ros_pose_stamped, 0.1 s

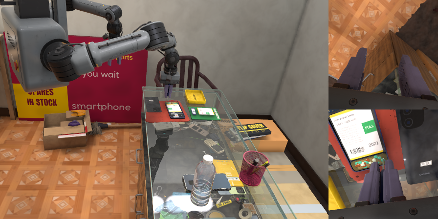R 582 -153 1020, 0 0 -100, -88 48 0, 9. L 472 250 1061, 0 0 -100, 100 0 0, 50. Base. Camera -260 -1246 1723, 52 69 -50, 82 -56 9
right_pose: {position: {x: 0.5822, y: -0.1531, z: 1.0198}, orientation: {x: 0.509, y: -0.861, z: 0.001, w: 0.000}}
right_gripper: {position: 0.0091}
left_pose: {position: {x: 0.4720, y: 0.2503, z: 1.0613}, orientation: {x: -0.706, y: -0.708, z: -0.001, w: 0.001}}
left_gripper: {position: 0.0503}
base: {forward: 0.0000, left: 0.0000, turn_left: 0.000}

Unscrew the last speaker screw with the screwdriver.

right_pose: {position: {x: 0.5820, y: -0.1531, z: 1.0178}, orientation: {x: 0.715, y: -0.699, z: 0.001, w: 0.000}}
right_gripper: {position: 0.0000}
left_pose: {position: {x: 0.4718, y: 0.2506, z: 1.0613}, orientation: {x: -0.706, y: -0.708, z: 0.000, w: 0.001}}
base: {forward: -0.0001, left: 0.0000, turn_left: 0.000}
